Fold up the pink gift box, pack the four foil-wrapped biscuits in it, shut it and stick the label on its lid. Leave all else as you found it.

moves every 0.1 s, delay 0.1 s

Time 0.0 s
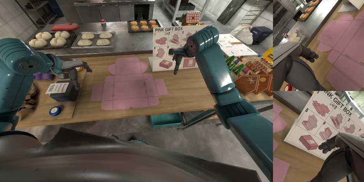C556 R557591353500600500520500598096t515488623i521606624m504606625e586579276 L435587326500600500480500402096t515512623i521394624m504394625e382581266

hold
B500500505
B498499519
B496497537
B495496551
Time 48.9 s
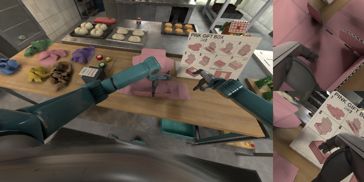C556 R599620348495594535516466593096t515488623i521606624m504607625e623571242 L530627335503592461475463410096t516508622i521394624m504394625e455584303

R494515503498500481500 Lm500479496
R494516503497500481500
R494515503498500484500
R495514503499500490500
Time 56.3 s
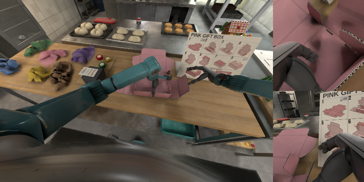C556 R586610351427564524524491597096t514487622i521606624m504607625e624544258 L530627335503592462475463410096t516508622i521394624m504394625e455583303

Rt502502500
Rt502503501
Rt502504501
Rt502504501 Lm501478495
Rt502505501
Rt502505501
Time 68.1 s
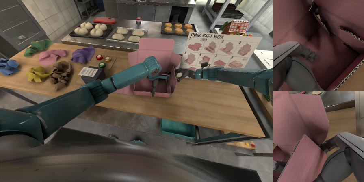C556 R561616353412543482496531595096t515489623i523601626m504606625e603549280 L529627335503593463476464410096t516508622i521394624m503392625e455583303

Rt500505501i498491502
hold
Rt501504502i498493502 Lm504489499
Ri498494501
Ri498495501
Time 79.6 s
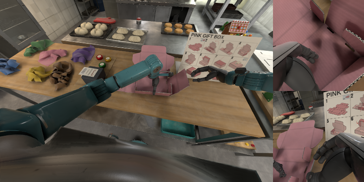C556 R584597337420559509518508598028t515525624i521566624m504569624e628532251 L532627338506591459483461410096t510510621i521394624m504398625e459582303

R504489489t500498501i500505501m500502501 L500517495m498483499
Lm498482499
Lm498482498
Lm498481498
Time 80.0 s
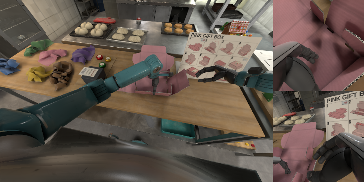C556 R585592331420559509517508598030t515525624i521570625m504570625e630527243 L532627338506591460483461409096t510510622i521394624m504398626e459582303

Lt512498501m498480497
Lm498479497
hold
R502501502 Lt513499501m498478496
Lt513499501
R502501503 Lm499477495
hold
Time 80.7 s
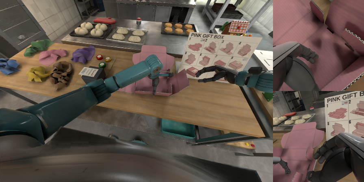C556 R585592331420559509517509598031t515524625i521570625m504570625e630527243 L532626338506592460483462409096t510510622i521394624m504397626e459582304

Lm499476495
Lm498476494
Lt507488504i500504501m499495499
L500519499t505489503i500510501m500506500
L500519499t505493502i500507500m500505500
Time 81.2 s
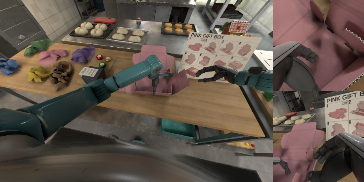C556 R585592332420559509517509598031t515524625i521570625m504570625e630526243 L531627338506591460483461409096t509510622i521397625m505397624e459582303

L498518495493499501500t506493502i500505500m499507501
L496518491494501501500t506490503m499504502
L495518489494502502500t506478504i500509502m499508503
L494517488494502502500t505466503i500516501m499510502
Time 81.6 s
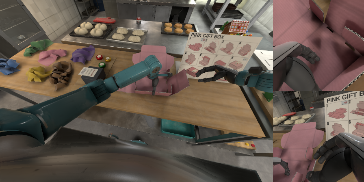C556 R585592331420559509517509598031t515524625i521570625m504570625e630526243 L531628337506591459481461410092t511510622i521404625m505404623e458582303

L492518487494502502500t505463502i499520501m499510501
L492518487494502502500t504471500i499521501m500508500
L493515488494502502500t503483498i499513499m500506500
L493512490495502502500t501487497i500512498m500512501
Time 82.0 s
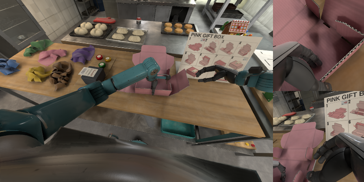C556 R585592331420559509517509598031t515524625i521570625m504570625e630526243 L529629334504591458478460411044t515479625i521423626m505418623e455584302

L494511492t500494498i500507499
L495509494497501502500t499499499i500503499
L497507496497501501500t499501500m499501502
Lt499502501i500499501
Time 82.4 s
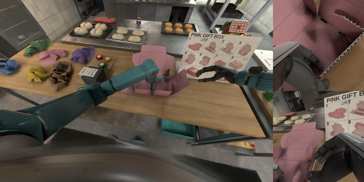C556 R585592331420559509517509598031t515524625i521570625m504570625e630526243 L527630332502590456476458412028t517474623i521431624m505431622e454586301

Lt499502501i500498501
Lm500497502
Lt499501500i500497501m500497502
L498505499
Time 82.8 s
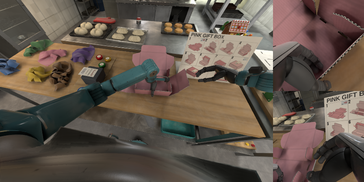C556 R585592331420559509517509598031t515524625i521570625m504570625e630526243 L527630332502590456476457413031t516477624i521432624m504432623e454586301

L498503499
L499501498t499500500i500496501
L498500495498500500500
L497499492498501500500t499500500
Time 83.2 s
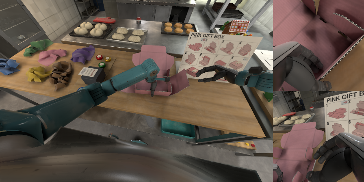C556 R585592331420559509517509598031t515524625i521570625m504570625e630526243 L527630331502589455476457413034t516479624i521430625m504430624e454585301

L495500489498502500500
L494500488499503500500
L493500489499503500500
L493500491499503500500
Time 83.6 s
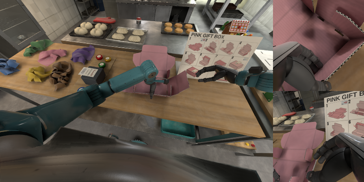C556 R585592331420559509517509598031t515524625i521570625m504570625e630526243 L525630327500589454474456414036t516479624i521428626m504429625e452587300

L494500492499503500500
L494501492500503500500
L494501493500503500500
L495500494499503500500
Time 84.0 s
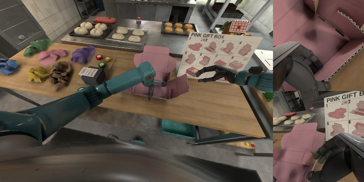C556 R585592331420559509517509598031t515524625i521570625m504570625e630526243 L522630323499589454470456415036t516479624i521428626m504428625e448589299

L496500495
hold
hold
hold
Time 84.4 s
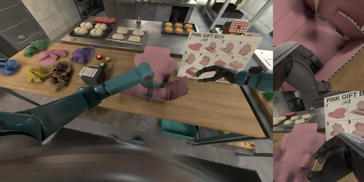C556 R585592331420559509517509598031t515524625i521570625m504570625e630526243 L521629322498589454468455416037t515479624i521428626m504428625e446589299

L500498500t500501500i500499500m500499500
L500494501t499511502i500489502m500489502
L501490502t500524501i500477501m500480502e499492507
L501486502t500527499i500473499m500473501e498488510
L500481503t500521497i500478497m500478499e498485513
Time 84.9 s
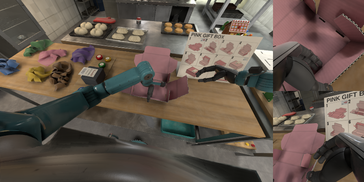C556 R585592331420559509517509598031t515524625i521570625m504570625e630526243 L521627322498588453468455417060t515491626i521416628m504417627e446588300

L500478502m500485498e498482514
L501479502e497481514
L501481503t500502499e497481514
L501484504500500500500e498482512
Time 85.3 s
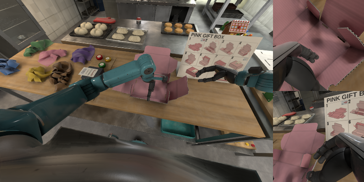C556 R585592331420559509517509598031t515524625i521570625m504570625e630527243 L521619323498588453468455416096t515511623i521396625m504394626e445581306

L501486507e501485509
L503490511500499500500
L504495513500498500500
L505499515501498500500
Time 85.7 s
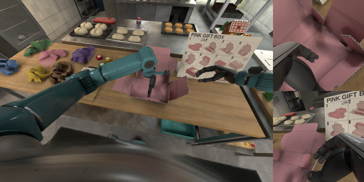C556 R585592331420559509517509598031t515524625i521570625m504570625e630527243 L522613326498588453469455416096t515512623i521396625m504394625e446575310

L505502516501498500500
L504504516501498500500
L504505516501498500500
L504505515
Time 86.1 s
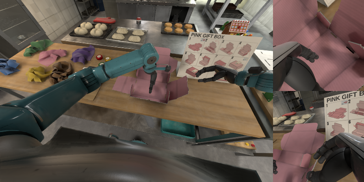C556 R585592331420559509517509598031t515524625i521570625m504570625e630526243 L524613332499589454471456415096t515512623i521396625m504394625e449573310

L504506515501498500500
L504508514
L504510512501498500500
L503512510
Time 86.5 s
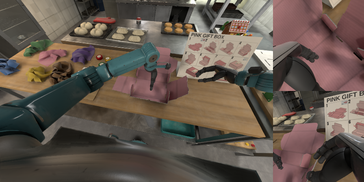C556 R585592331420559509517509598031t515524625i521570625m504570625e630526243 L526616339500589455473456414096t515512623i521396625m504394625e452572311

L502514506
L501516502
L500516500
L499510500
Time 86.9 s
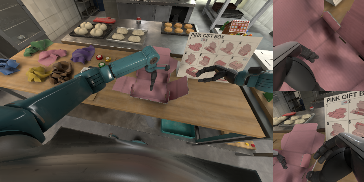C556 R585592331420559509517509598031t515524625i521570625m504570625e630526243 L527622341500589455474457414096t515512623i521396625m504394625e454573310

L499504500
hold
hold
hold
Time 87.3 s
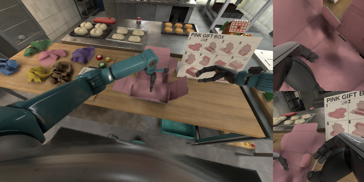C556 R585592331420559509517509598031t515524625i521570625m504570625e630526243 L527625341500590455474457413096t515512623i521396625m504394625e454574309

hold
R499500501
R498499503502500499500
R497498506505500498500
R495496510507500496500
R493496512508500495500
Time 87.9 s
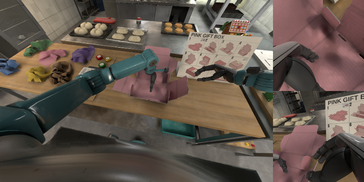C556 R584592333421560511517504598031t515524625i521570625m504570625e630527243 L527625341500590455474457413096t515512623i521396625m504394625e454574309

R491495515510499493500e498503508
R490495517511500491500e497504509
R490495518512500490500e498506507
R490496518512501489500
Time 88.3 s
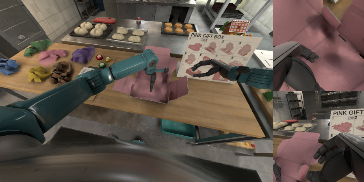C556 R581590340428566520516488598031t515524625i521570625m504570625e629529246 L527625341501590455474457413096t515512623i521396625m504394625e454574309

R489496518511501487500
R489497516510501485500
R490498515508500484500e498513506
R491501512506500483500e498515506
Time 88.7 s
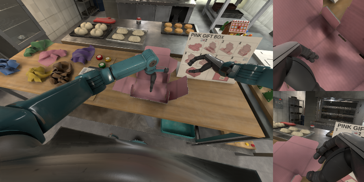C556 R577589348443576531512470595031t515524625i521570625m504570625e628534249 L527625341500590455474457413096t515512623i521396625m504394625e454574309

R490504508504498482500e497517507
R490505504502497481500e497517506
R490506499499495481500e498518503
R491508493497492481500e497519503
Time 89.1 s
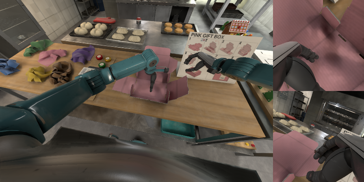C556 R573591351463587533501465594031t515524625i521570625m504570625e627540251 L527624341500590455474457413096t515512623i521396625m504394625e454574309

R491509489495489481500e497518502
R490509484494486482500e496518503
R489509480493483483500e497519501
R490507476493480484500e497519499
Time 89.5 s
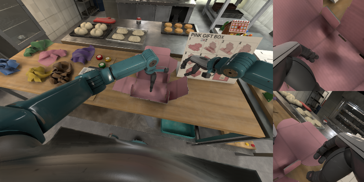C556 R570595345483596521477475594031t515524625i521570625m504570625e626548253 L527625341500590455474457413096t515512623i521396625m504394625e454574309

R491505473493478486500e496519499
R491503472493476488500e497517498
R492502471494475490500e497516498
R493500472496474492500e497516496
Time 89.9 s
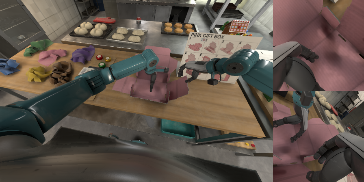C556 R567597333497600508444492582031t515524625i521570625m504570625e624555252 L527624341501590455474457413096t515512623i521396625m504394625e454574309

R495498472497474494500e497515496
R496497473498475496500e497513496
R497497475499476497500e497512496
R498496478500478498500e497511496
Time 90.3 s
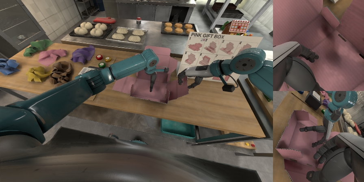C556 R565596321503600505417500556031t515524625i521570625m504570625e623562250 L527624341501590455474457413096t515512623i521396625m504394625e454574309

R500496481500480499500e497510497
R500497484500483500500e498508497
R500498488501486500500e498506498
R500498491501490500500e499505498
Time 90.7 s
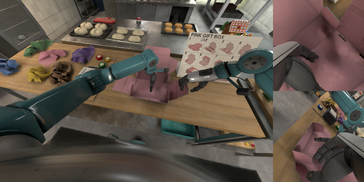C556 R564595314502600507405500532031t515524625i521570625m504570625e622566248 L527625341501590455474457413096t515512623i521396625m504394625e454574309

R501498494500494500500e499503499
R501499497500497500500
R500500499
hold
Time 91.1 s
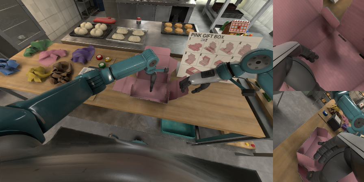C556 R564594311502600508403500524031t515524625i521570625m504570625e622567247 L527625341501590455474457413096t515512623i521396625m504394625e454574309

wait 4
R499499499
R498498498
hold
hold
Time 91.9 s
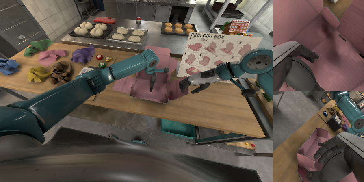C556 R564594311502600508403500524031t515524625i521570625m504570625e622567247 L527625341501590455474457413096t515512623i521396625m504394625e454574309

hold
R484512510 L494499502
R469525520 L488499503
R464535524 L485500504
R470536520 L486499503
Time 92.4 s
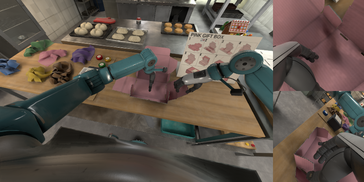C556 R558599315502600507403500524031t515524625i521570625m504570625e618571252 L524624342500590456474457413096t515512623i521396625m504394625e452574309

R483524511 L492499501
R494509504
L500500500
hold
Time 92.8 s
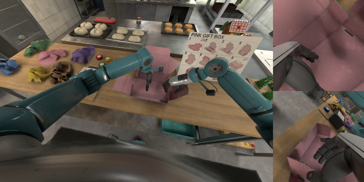C556 R549609321502600507403500524031t515524625i521570625m504570625e611576257 L521624343501590456474457413096t515512623i521396625m504394625e449575309

hold
R500508500t500504500i500497500m500497500 L499507500
R499516499t500506500i500495500m500495500 L499513500
R499518499i500495500m500495500 L499514500
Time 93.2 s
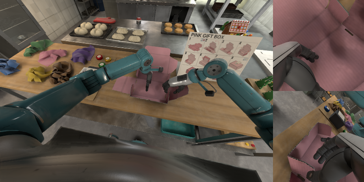C556 R549611321502600507403500524028t516526625i521569625m504569625e611577257 L520626343501590456474457413096t515512623i521396625m504394625e449575309

R500516500t500505500i500495500m500495500 L499515498
R500512501t500504500i500495500m500495500 L499517497m500496500
R500509501t500504500i500494500m500495500 L499518496m500493500
R500505501t499505500i500494500m500495500 L498517495m500491501
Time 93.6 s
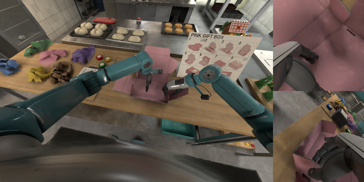C556 R549617321502600508403500524015t516532625i521562626m504562626e611579256 L521628345502591459474461412096t515512623i521396625m504401624e449576309

Rt499505500i500494500m500495500 L497516494495501501500m500488501
R501501502t500505500i500494500m500495500 Lm501486501
Rt500505500i500494500m500494500 Lm501485501
Rt500505500i500494500m500494500 Lm501483501
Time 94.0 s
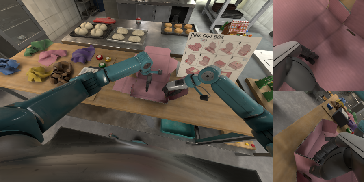C556 R549618321502600508403500524003t515538625i521555626m504556626e610580255 L521628345501592461473462411096t515512623i521396625m504402624e448577309

R501501503498500500500t500501499i500498499m500499499 Lm501482501
R503503512493500502500t501509497i499494497m500499498 L498516495
R504506521488500503500t502516493i499490495m500497497 Lm501479499
R505508524489500503500t502520491i499487494m500495497 Lm501478498
